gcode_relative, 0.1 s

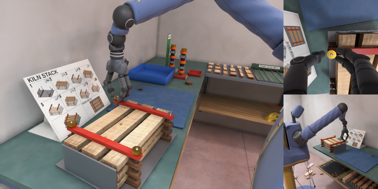R 786 20 1012, 0 0 -100, -100 -7 0, 32, tips 0 -28 177, 15 26 178, -15 26 178. Base. Camera 193 617 1372, 55 -74 -39, -79 -61 5

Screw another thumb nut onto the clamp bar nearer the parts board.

G91 G1 X0.0 Y0.0 Z0.0 A0.0 B0.0 C11.2 S31.9
